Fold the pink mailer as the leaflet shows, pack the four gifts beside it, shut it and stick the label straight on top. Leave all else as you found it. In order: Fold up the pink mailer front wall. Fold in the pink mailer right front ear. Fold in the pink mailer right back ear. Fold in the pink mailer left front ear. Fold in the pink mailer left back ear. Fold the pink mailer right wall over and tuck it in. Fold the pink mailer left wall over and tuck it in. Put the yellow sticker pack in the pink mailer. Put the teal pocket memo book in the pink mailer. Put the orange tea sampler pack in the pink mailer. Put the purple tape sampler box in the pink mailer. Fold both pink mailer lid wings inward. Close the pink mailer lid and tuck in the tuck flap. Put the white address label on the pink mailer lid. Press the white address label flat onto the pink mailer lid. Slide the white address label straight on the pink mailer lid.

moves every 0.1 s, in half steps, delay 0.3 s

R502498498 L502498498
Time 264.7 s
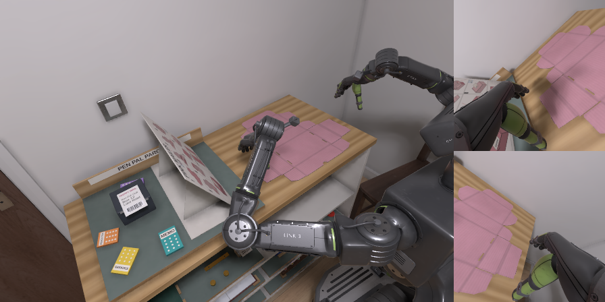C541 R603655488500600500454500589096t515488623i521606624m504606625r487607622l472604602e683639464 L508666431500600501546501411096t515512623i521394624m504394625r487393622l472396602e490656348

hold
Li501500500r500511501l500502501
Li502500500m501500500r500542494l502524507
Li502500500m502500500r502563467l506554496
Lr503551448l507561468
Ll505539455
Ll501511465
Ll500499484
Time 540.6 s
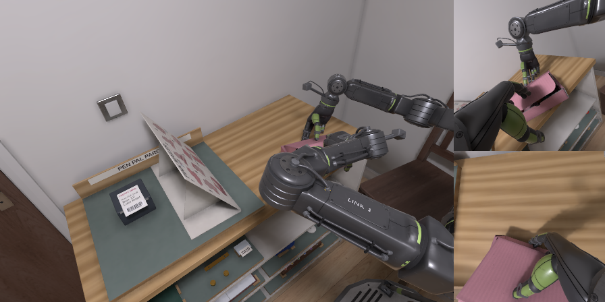C541 R559674457469565431482567572096t515490623i524603625m507603625r490540566l479539559e648644444 L574659415502598520525519405083t515502624i524404625m507404625r490460566l479461560e516599339

L496524503504500501500
L497522505511500502500
L499524506515500504500
L499524508517498505500m499500500
L498524511517498505500e502534510
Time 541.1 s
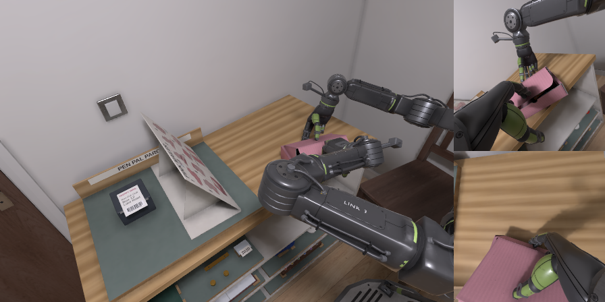C541 R559674457469565431482567572096t515490623i524603625m507603625r490540566l479539559e648644444 L573666415501597523525522406083t515502624i524404625m507404625r490460566l479461560e515605339

L498522512517500503500e501528508
L498520512515500504500m500499500e501532506
Rm499500500e498496500 L498514512513498504500e503530504
L498514511511498504500e499526504
Rm499498501 L498506511511498502500e501518504
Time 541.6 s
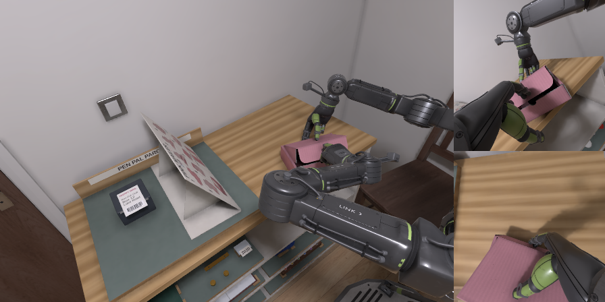C541 R559674457469565431482567572096t515490623i524603625m507604625r490540566l479539559e648644444 L572672418498593538524537410083t515502624i523405625m506405625r490460566l479461560e515613341

L499508506508500501500i500498500e500518502
Rm499496501 L498504502504500501500i500498500
Rm499495501 Li501497500
Rm499494501 L500500500
R501500496m499494501
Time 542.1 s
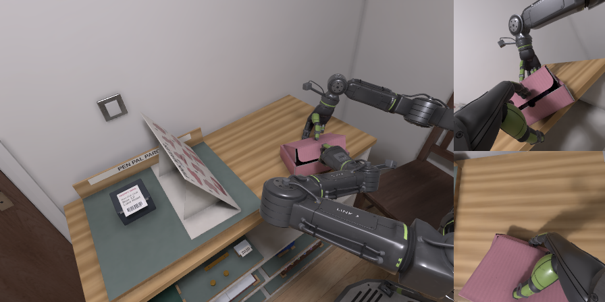C541 R559674457469566431482567572096t515490623i524603625m507607625r490540566l479539559e648644444 L572675422495588547524546415082t515502624i523406626m506404625r490460566l479461560e515620342

Rm499493501
L500498500i500497499
Rm499493501 L499498506500500500500
L496498511
Rm499492501 L496498511i500496499
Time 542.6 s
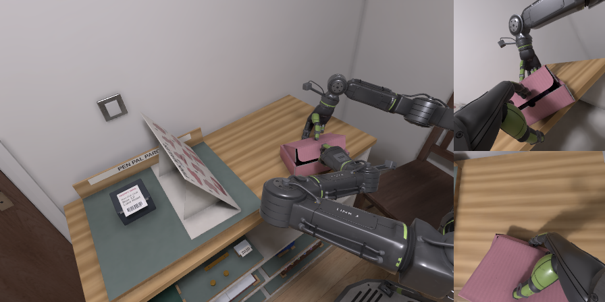C541 R559674457468566431482567572096t515490623i524603625m507606625r490540566l479539559e648644444 L572675422495588547524547415083t515502624i524405626m506404625r490460566l479461560e515620342

L497500509500500500500i500495499
R503502491502500500500m499492502 L498506502
R502504489506502501500 L500510498
R504506489508502501500t500501501m499491502 L499512496
R504508487508500501500 L501514494i500496500
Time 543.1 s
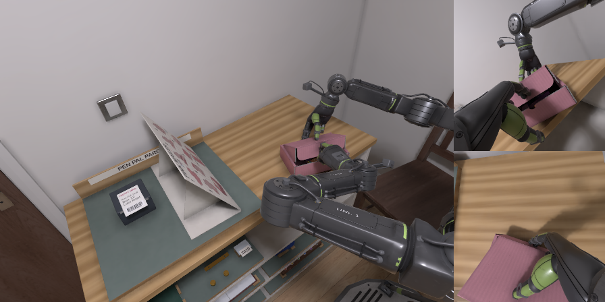C541 R559674457468566432482567572096t515490623i524603625m507605625r490540566l479539559e648644444 L571675424495588547524547415082t515502624i524405625m506405625r490460566l479461560e516621343

R502510488511500502500 L501516494
R502510488510500500500t499502500m498492501 L501514494
R502508489 L499508496
R501506492500500500500 Lm501498500
R501506492t499503500 Li501498499
